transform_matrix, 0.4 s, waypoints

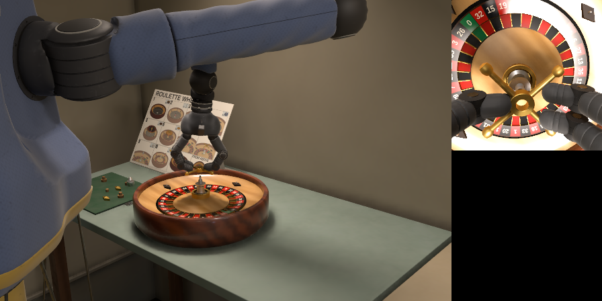R 593 -298 151, -3 9 -100, -22 97 10, 29, tips 0 -27 158, 15 24 161, -15 24 160. Base. Camera -903 -731 716, 93 22 -31, 22 -98 -3
matrix: -0.975 -0.221 -0.030 0.593 -0.223 0.970 0.092 -0.298 0.009 0.096 -0.995 0.151; gripper: 0.029; thumb: 0.000 -0.027 0.158; index: 0.015 0.024 0.161; middle: -0.015 0.024 0.160
base: 0.000 0.000 0.000

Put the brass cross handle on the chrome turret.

matrix: -0.975 -0.221 -0.026 0.592 -0.222 0.970 0.100 -0.298 0.003 0.104 -0.995 0.124; gripper: 0.014; thumb: 0.000 -0.018 0.155; index: 0.015 0.015 0.157; middle: -0.015 0.015 0.156
base: 0.000 0.000 0.001
